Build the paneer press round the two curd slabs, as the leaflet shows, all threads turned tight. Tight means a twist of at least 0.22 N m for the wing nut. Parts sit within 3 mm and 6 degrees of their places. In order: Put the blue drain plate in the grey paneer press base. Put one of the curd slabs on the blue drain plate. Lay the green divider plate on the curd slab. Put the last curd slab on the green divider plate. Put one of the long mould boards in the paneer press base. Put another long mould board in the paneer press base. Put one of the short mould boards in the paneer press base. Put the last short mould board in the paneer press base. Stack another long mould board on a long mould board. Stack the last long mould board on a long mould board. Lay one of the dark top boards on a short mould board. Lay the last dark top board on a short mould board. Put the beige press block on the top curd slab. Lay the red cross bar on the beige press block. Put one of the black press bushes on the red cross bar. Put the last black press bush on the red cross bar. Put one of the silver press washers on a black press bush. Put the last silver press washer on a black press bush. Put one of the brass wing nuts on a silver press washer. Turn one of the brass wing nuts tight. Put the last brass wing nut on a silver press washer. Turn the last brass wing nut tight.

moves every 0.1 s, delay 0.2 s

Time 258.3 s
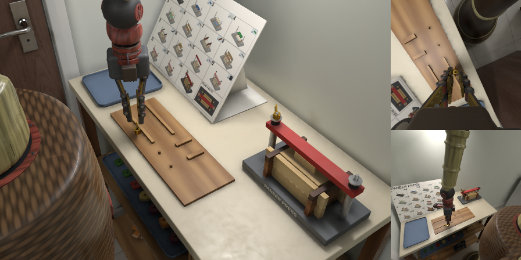C541 R460664452500600500401500484015e449494424

R500500498
R500508498500502500500
R500516498500503500500
R500517499500503500500
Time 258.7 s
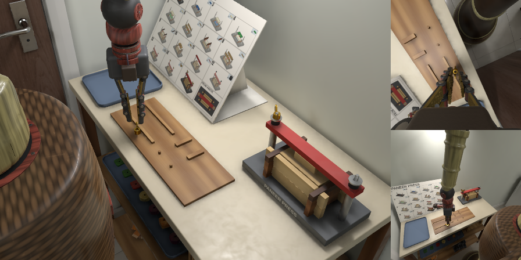C541 R460665452500600500401500484015e450495425

R500513500
R500509499
R499507498
R499505498
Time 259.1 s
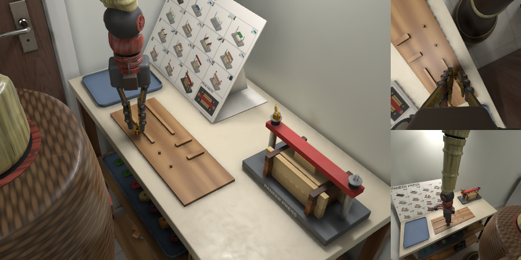C541 R460672452500600499401500488015e451501428

R499503498
R500501499
hold
R499500499500500500485
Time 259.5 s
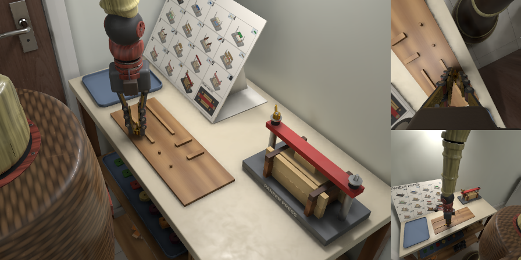C541 R460674452500600500401500488015e451503429

R499500499
hold
hold
hold
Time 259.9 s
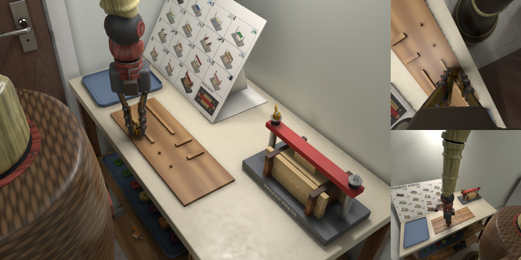C541 R461674452500600500401500488011e451503429

hold
hold
hold
hold
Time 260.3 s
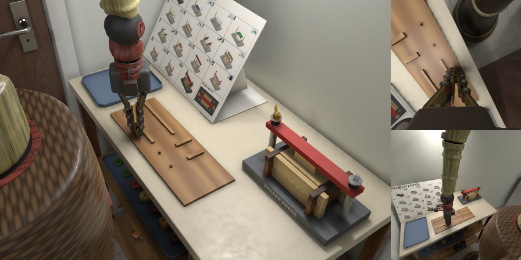C541 R460674452500600499401500488003e451503429

hold
hold
hold
R501488497500499500500
R504477495500496500500
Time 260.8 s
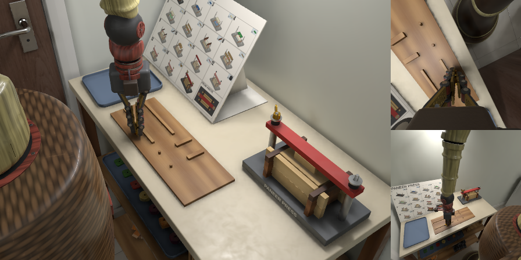C541 R460674452500600499401500488003e451503429

R515474491501489500500
R526479484500481500500
R537483477500474500500
R544484474500469500500
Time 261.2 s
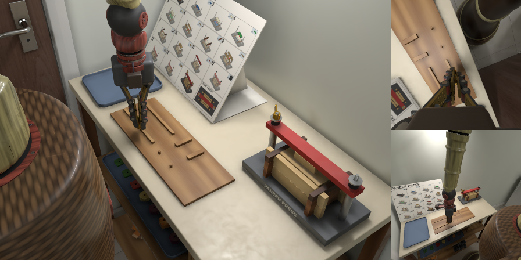C541 R468665447500600500405500469003e454495422

R546484472500467499500
R546484472499466499500
R545484471499466499500
R545484471499466499500
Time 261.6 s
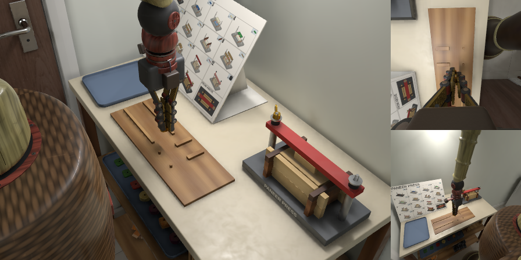C541 R487659436499600500429500429003e466490411

R546484472500466499500
R546484472500465499500
R546485471499466499500
R547484471499466499500
